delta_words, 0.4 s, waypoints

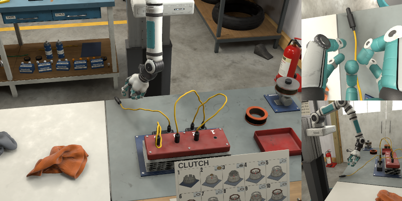R -110 1055 1426, -50 83 24, 50 50 -71, 35, tips 0 -31 147, 26 -8 108, 15 20 146, 12 -17 93, -23 -7 147. Base. Camera 1164, 0 61 79, 100 0 0

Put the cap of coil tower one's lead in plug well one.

R left 42 down 29 away 22 tipaway 23 ccw 6 tipright 9 close 1t500499501i500500500m501500500r500500500l499499500 B500500500
